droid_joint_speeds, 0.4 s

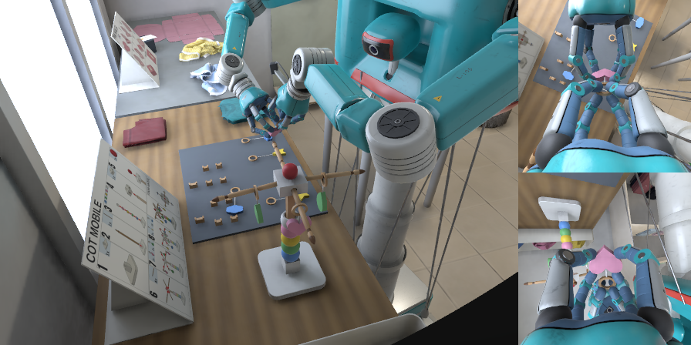R joints 46 65 -75 108 -47 43 54, 326 -149 239, -22 82 -53, -68 26 68, 36, tips 0 -24 123, 26 0 123, 0 25 123, -26 0 123. L joints 66 17 -73 108 -122 65 -20, 319 -113 282, 6 -53 -85, -54 -73 41, 12, tips 0 12 123, 13 0 123, 0 -13 123, -13 0 123. Torso joints 637. Base. Camera 706 624 771, -31 -72 -62, -90 43 -6

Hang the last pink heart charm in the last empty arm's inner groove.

[0.00, 0.00, 0.00, 0.00, 0.00, 0.00, 0.00, 0.83, 0.000, -0.013, 0.002, 0.020, 0.003, 0.005, -0.005, 0.014, 0.003, -0.014, 0.003, 0.003, 0.00, 0.00, 0.00, 0.00, 0.00, 0.00, 0.00, 1.00, 0.000, -0.012, -0.005, -0.013, 0.000, -0.007, 0.000, 0.011, -0.007, 0.016, 0.000, -0.007, 0.000, 0.000, 0.000, 0.000]
